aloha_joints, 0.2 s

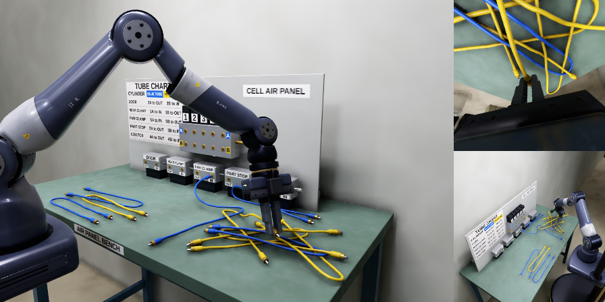R joints 36 55 68 -24 56 94, 470 -389 66, -15 -30 -94, 90 -45 0, 12. Torso joints 548. Base. Camera -146 -756 390, 76 62 -20, 63 -77 -1
[0.627, 0.965, 1.182, -0.410, 0.980, 1.633, 0.11, 0.548, 0.000, 0.000, 0.000]

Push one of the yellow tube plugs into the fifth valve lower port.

[0.559, 0.888, 1.272, -0.452, 0.920, 1.521, 0.00, 0.548, 0.000, 0.000, 0.000]
